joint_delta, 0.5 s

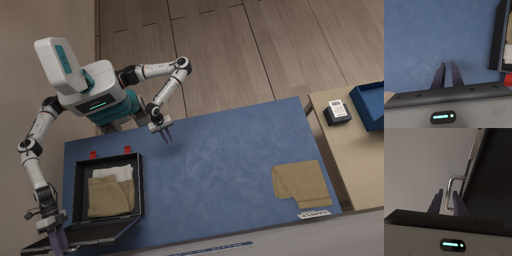R joints 113 20 -101 42 -110 42 -48, 845 -249 508, 94 -5 -34, -34 8 -94, 32. L joints 113 73 -108 131 79 -78 61, 431 295 206, 37 2 -93, 4 -100 0, 18. Torso joints 384. Base. Camera 969 407 1556, -38 3 -92, 36 93 -12

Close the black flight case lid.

R500504496509491495510486 B500500500
